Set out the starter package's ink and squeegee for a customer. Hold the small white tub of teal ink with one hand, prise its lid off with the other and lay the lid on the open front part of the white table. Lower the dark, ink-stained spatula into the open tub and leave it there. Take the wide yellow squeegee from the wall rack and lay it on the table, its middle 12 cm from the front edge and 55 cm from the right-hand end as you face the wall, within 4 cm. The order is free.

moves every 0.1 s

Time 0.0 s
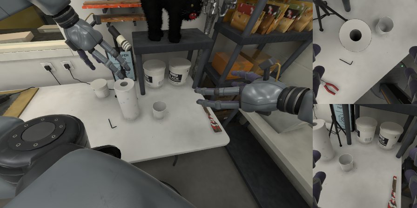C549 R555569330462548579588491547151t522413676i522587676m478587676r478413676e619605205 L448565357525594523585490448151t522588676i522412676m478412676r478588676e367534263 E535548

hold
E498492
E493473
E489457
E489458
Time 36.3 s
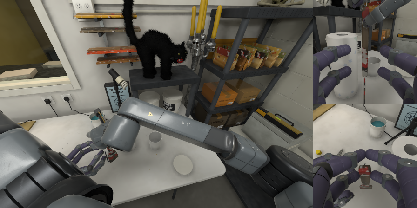C539 R438605330443563553568500573000t522494675i522510676m478519676r478481675e578581279 L431627322569500573573500431050t522535676i522466676m478465676r478535676e379525301 E532538

L519500521500499500500
L515500515
L511499510
L506499505
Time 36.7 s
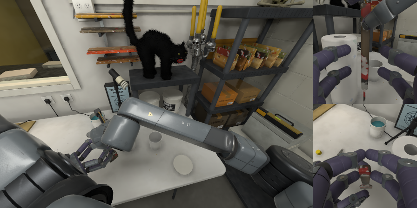C539 R438605330443563553568500573000t522494675i522510676m478519676r478481675e578581279 L437627329568500573573500432050t522535676i522466676m478465676r478535676e379524300 E532538

L502500502
L500500500
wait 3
Lt500495500i500506500m500504500r500495500
hold
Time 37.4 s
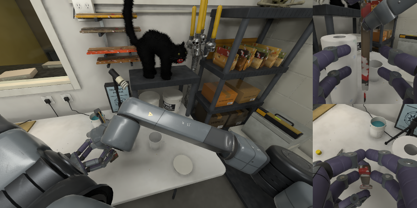C539 R438605330443563553568500573000t522494675i522510676m478519676r478481675e578581279 L437627329568500573573500432048t522534676i522467676m478466676r478534676e379524300 E532538

Lt500495500i500506500m500504500
Lt500495500i500506500m500504500r500495500
Lt500495500i500506500m500504500
Lt500495500i500506500m500504500r500496500
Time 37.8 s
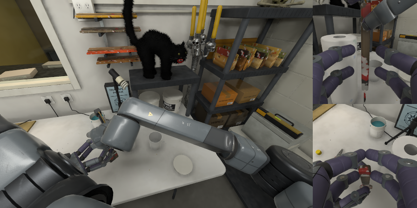C539 R438605330443563553568500573000t522494675i522510676m478519676r478481675e578581279 L437627329568500573573500432033t522527676i522475676m478471676r478528676e379524300 E532538

Lt500495500i500506499m500504500r500496500
Lt500495500i500506499m500504500r500496500
Lt500495500i500506500m500504500r500496500
Lt500495500m500504500r500496500
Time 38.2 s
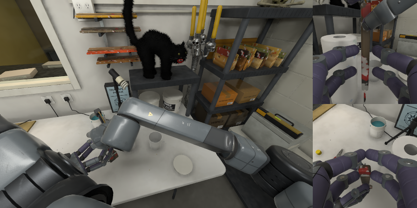C539 R438605330443563553568500573000t522494675i522510676m478519676r478481675e578581279 L437627329568500573573500432020t522520676i522481676m478476676r478523676e379524300 E532538

Lt500495500i500504500m500504500r500496500
Lt500495500i500505500m500504500r500496500
Lt500495500i500505500m500504500r500496500
Lt501500500i500500499m500504500r500496500
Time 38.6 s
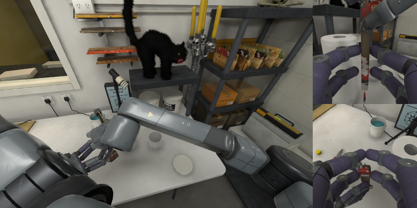C539 R438605330443563553568500573000t522494675i522510676m478519676r478481675e578581279 L437627329568500573573500432011t522515676i522485677m478480676r478519676e379524300 E532538

Lt500501499i500500499m500504500r500496500
Lm500504500r500496500
Lm500504500r500495500
Lm500504500r500501500
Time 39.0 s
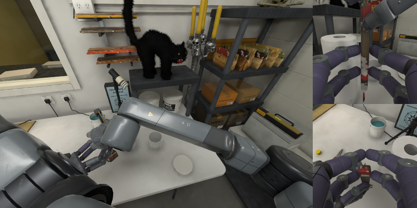C539 R438605330443563553568500573000t522494675i522510676m478519676r478481675e578581279 L437627329568500573573500432013t522516676i522484676m478484676r478515676e379524300 E532538

Lt500497499i500506498m500505498r500495498
Lt500491497i500514494m500513494r500486494
Lt500486494i500521490m500520490r500478490
Lt500486494i500522490m500520490r500477489
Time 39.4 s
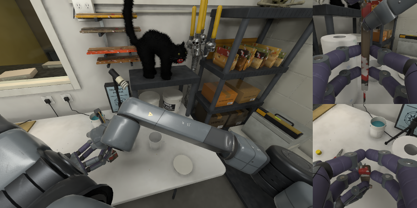C539 R438605330443563553568500573000t522494675i522510676m478519676r478481675e578581279 L437627329568500573573500432009t522514675i522486675m478487675r478514675e379524300 E532538

Lm500520491r500478490
Li500521491
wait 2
Rt500500499i500499499m500498499r500502499
Rt500489501i500509500m500504500r500496500
Rt500477501i500520501m500511500r500490500
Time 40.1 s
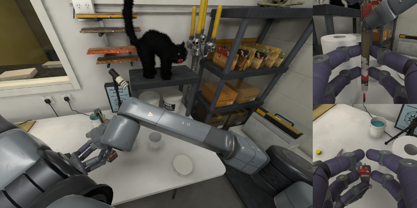C539 R438605330443563553568500573007t522488676i522514675m478521675r478479675e578581279 L437627329568500573573500432008t522514675i522487675m478487675r478514675e379524300 E532538

Rt500475501i500522501m500512501r500488501
Rt500484500
Rm500505500r500495500
Ri500502500
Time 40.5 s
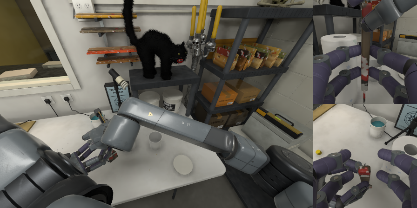C539 R438605330443563553568500573046t522467676i522533676m478532676r478468676e578581279 L437627329568500573573500432008t522514675i522487675m478487675r478514675e379524300 E532538

hold
Rt500501500i500499500
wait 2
R505490495
R511481490
R519474487
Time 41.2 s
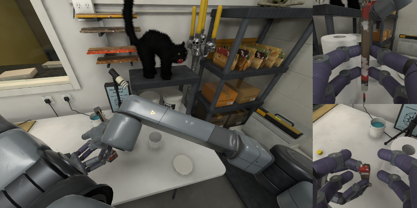C539 R440600328443563553568500573045t522468676i522532676m478532676r478468676e581580279 L437627329568500573573500432008t522514675i522487675m478487675r478514675e379524300 E532538

R527473486 L500499501
R537483490 L495497507500497500500
R547497495 L490495514500494500500
R552506498 L485493520500492500500
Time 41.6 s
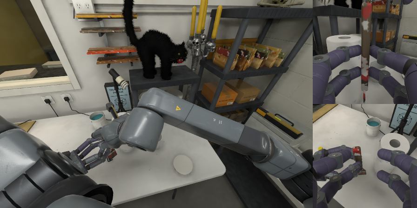C539 R456593324443563553568500573045t522468676i522532676m478532676r478468676e595578272 L435626332565500576576500435008t522514675i522487675m478487675r478514675e380522300 E532538

R553510499e544511464 L481492525500490500500
R552513500 L480491527500489500500
R551514500499500499500 L479491527500489500500
R552513500 L479492527500489500500
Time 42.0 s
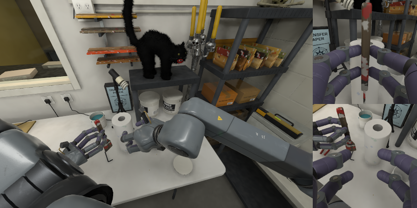C539 R479599324444563553568500573045t522468676i522532676m478532676r478468676e613582255 L425623344553500585585500447008t522514675i522487675m478487675r478514675e381517297 E532538

R552512500 L479493527500488500500
R552512500 L480493527500488500500
R552511500499500499500 L480494528500489500500
R551511499499501499500 L480495528500489500500
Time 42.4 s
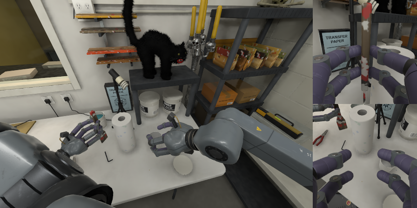C539 R502604324444564553568500573045t522468676i522532676m478532676r478468676e627583234 L415620357538500593593500462008t522514675i522487675m478487675r478514675e381514294 E532538

R551511499 L480495529500489500500
R552510498499502500500 L481496529500489500500t500486494m500519492
R552510498 L481497529500489501500
R552510497500502499500 L482498529500489501500
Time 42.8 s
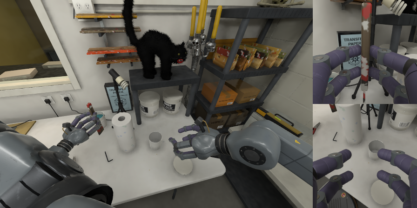C539 R525608323445565553570500571045t522468676i522532676m478532676r478468676e634581212 L406618371522500598598500478008t522514675i522487675m478487675r478514675e381513292 E532538

R552509497500503499500 L481499530500490500500e495504495
R551509497499503500500 L481499530500490500500
R551509496499504500500 L482500530500490500500
R552508496500504499500 L482501530500490500500
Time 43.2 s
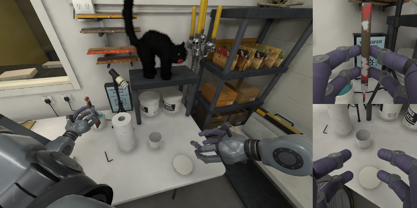C539 R549612321449565556574500568045t522468676i522532676m478532676r478468676e635578193 L397617384507499600600500493008t522514675i522487675m478487675r478514675e379516292 E532538

R552508495500504499500 L483502530499490500500
R552507495500504500500 L483502531499490500500
R552506495500505500500 L483503531500490500500
R552506495499505500500 L483504531500490500500
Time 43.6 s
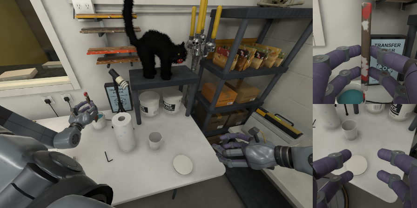C539 R572615319453566559578500563045t522468676i522532676m478532676r478468676e634573179 L389618398492500600600500508008t522514675i522487675m478487675r478514675e377521293 E532538

R552507494499505500500 L483505531499491500500
R552507494500505499500 L483505531499491500500
R550506494500505499500 L485505530500491500500
R542506495500504500500 L487505525500492500500
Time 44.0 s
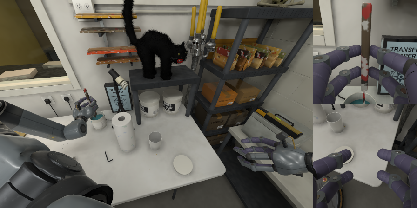C539 R595618316457566562582500557045t522468676i522532676m478532676r478468676e632568170 L380620412478500598598499522008t522514675i522487675m478487675r478514675e375529297 E532538

R532505497500503500500 L490504519500494500500
R518502498 L495502510
R506500499 L499501503
L500500500
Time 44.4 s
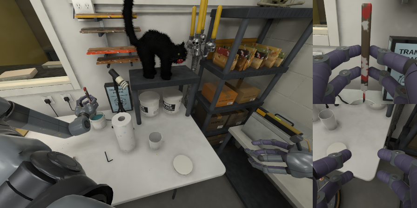C539 R604619315459566563584500555045t522468676i522532676m478532676r478468676e632567168 L378621417473500596596499527008t522514675i522487675m478487675r478514675e375532299 E532538

hold
L500501500
L500507500499499501500
L500515500
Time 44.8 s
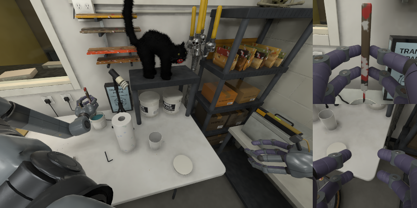C539 R604619315459566563584500555045t522468676i522532676m478532676r478468676e632567168 L377623417473500596596500527008t522514675i522487675m478487675r478514675e375533300 E532538

L500522500
L500525500
L500522500
L501516499
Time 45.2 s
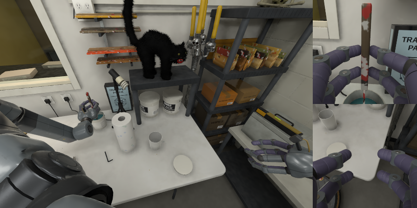C539 R604619315459566563584500555045t522468676i522532676m478532676r478468676e632567168 L378633417473500596596501527008t522514675i522487675m478487675r478514675e375541303 E532538

L501510499
L500505499
L500504500
hold
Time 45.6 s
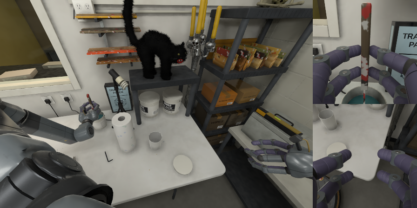C539 R604619316459566563584500555045t522468676i522532676m478532676r478468676e632567169 L377635418472500596596500528008t522514675i522487675m478487675r478514675e375544305 E532538

hold
L499501501500500500500
hold
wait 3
L500500500
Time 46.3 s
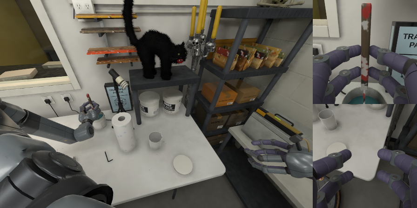C539 R604619316459566563584500555045t522468676i522532676m478532676r478468676e632567168 L377635418472500596596500528008t522514675i522487675m478487675r478514675e375544305 E532538

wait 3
Lt500489495i500516493m500514494r500484493
Lt500496498i500506498m500505498r500494498
Lt500501500i500499500m500499500r500501500
Lt500502500i500498500m500498500r500502500
Lt500503500i500497500m500497500r500503500
Lt500504500i500496500m500496500r500504500
